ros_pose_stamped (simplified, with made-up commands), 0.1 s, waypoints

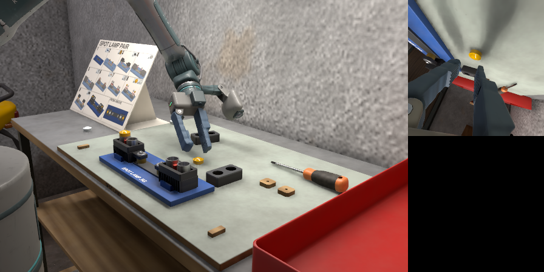R 532 -171 58, -31 -68 -66, 94 -33 -10, 33. Base. Camera -69 -811 362, 65 70 -30, 73 -68 0
pose: {position: {x: 0.5322, y: -0.1714, z: 0.0584}, orientation: {x: 0.731, y: 0.545, z: -0.360, w: 0.197}}
gripper: {position: 0.0326}
base: {forward: 0.0000, left: 0.0000, turn_left: 0.000}

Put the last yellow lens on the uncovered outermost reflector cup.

pose: {position: {x: 0.5309, y: -0.1691, z: 0.0588}, orientation: {x: 0.748, y: 0.619, z: -0.235, w: 0.048}}
gripper: {position: 0.0332}
base: {forward: 0.0000, left: -0.0001, turn_left: 0.000}
